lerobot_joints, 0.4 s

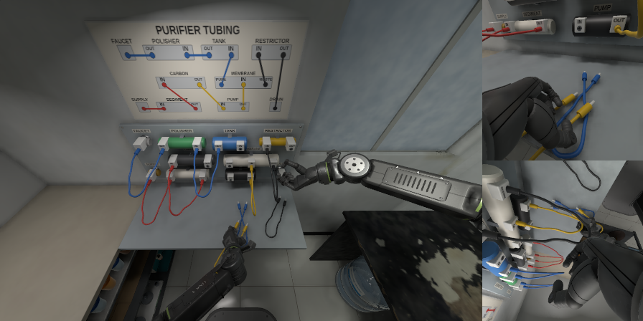R joints 82 68 -97 115 133 -30 135, 492 -123 365, 43 90 12, -18 22 -96, 14, tips 14 21 91, 14 59 92, 6 36 63, -8 34 55, -18 33 50. L joints -1 10 -51 92 -44 -59 123, 419 5 30, 43 -43 -80, -73 -68 -3, 14, tips 14 -20 90, 14 -59 91, 5 -36 62, -8 -34 55, -18 -33 50. Torso joints 851. Base. Head 0 44. Camera 135 -2 745, 72 0 -69, 0 -100 0
{"right_j1.pos": 81.6, "right_j2.pos": 68.3, "right_j3.pos": -96.9, "right_j4.pos": 114.6, "right_j5.pos": 133.3, "right_j6.pos": -30.4, "right_j7.pos": 134.7, "right_grip.pos": 17, "right_thumb_x.pos": 14.2, "right_thumb_y.pos": 20.8, "right_thumb_z.pos": 90.6, "right_index_x.pos": 14.0, "right_index_y.pos": 58.5, "right_index_z.pos": 91.7, "right_middle_x.pos": 5.6, "right_middle_y.pos": 36.3, "right_middle_z.pos": 62.6, "right_ring_x.pos": -8.3, "right_ring_y.pos": 33.7, "right_ring_z.pos": 55.0, "right_little_x.pos": -18.0, "right_little_y.pos": 33.1, "right_little_z.pos": 49.8, "left_j1.pos": -1.3, "left_j2.pos": 10.1, "left_j3.pos": -50.8, "left_j4.pos": 91.9, "left_j5.pos": -43.7, "left_j6.pos": -59.1, "left_j7.pos": 122.8, "left_grip.pos": 18, "left_thumb_x.pos": 14.0, "left_thumb_y.pos": -20.5, "left_thumb_z.pos": 90.0, "left_index_x.pos": 14.4, "left_index_y.pos": -58.6, "left_index_z.pos": 91.4, "left_middle_x.pos": 5.3, "left_middle_y.pos": -36.4, "left_middle_z.pos": 62.0, "left_ring_x.pos": -8.3, "left_ring_y.pos": -34.0, "left_ring_z.pos": 55.1, "left_little_x.pos": -17.8, "left_little_y.pos": -32.8, "left_little_z.pos": 49.7, "t1.pos": 850.7, "forward.pos": 0.0, "left.pos": 0.0, "turn_left.pos": 0.0, "pan.pos": -0.1, "tilt.pos": 43.5}

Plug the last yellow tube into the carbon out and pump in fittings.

{"right_j1.pos": 81.7, "right_j2.pos": 68.3, "right_j3.pos": -97.0, "right_j4.pos": 114.6, "right_j5.pos": 133.3, "right_j6.pos": -30.4, "right_j7.pos": 134.8, "right_grip.pos": 17, "right_thumb_x.pos": 14.2, "right_thumb_y.pos": 20.4, "right_thumb_z.pos": 90.5, "right_index_x.pos": 13.7, "right_index_y.pos": 59.0, "right_index_z.pos": 91.4, "right_middle_x.pos": 5.6, "right_middle_y.pos": 36.3, "right_middle_z.pos": 62.7, "right_ring_x.pos": -8.3, "right_ring_y.pos": 33.7, "right_ring_z.pos": 54.7, "right_little_x.pos": -17.8, "right_little_y.pos": 33.1, "right_little_z.pos": 49.8, "left_j1.pos": 1.4, "left_j2.pos": 5.2, "left_j3.pos": -50.4, "left_j4.pos": 84.3, "left_j5.pos": -44.1, "left_j6.pos": -59.2, "left_j7.pos": 123.6, "left_grip.pos": 18, "left_thumb_x.pos": 14.0, "left_thumb_y.pos": -20.4, "left_thumb_z.pos": 90.0, "left_index_x.pos": 14.4, "left_index_y.pos": -59.4, "left_index_z.pos": 91.3, "left_middle_x.pos": 5.3, "left_middle_y.pos": -36.6, "left_middle_z.pos": 61.7, "left_ring_x.pos": -8.3, "left_ring_y.pos": -34.0, "left_ring_z.pos": 55.1, "left_little_x.pos": -17.6, "left_little_y.pos": -32.7, "left_little_z.pos": 49.7, "t1.pos": 850.7, "forward.pos": -0.1, "left.pos": 0.0, "turn_left.pos": 0.0, "pan.pos": -0.1, "tilt.pos": 43.5}
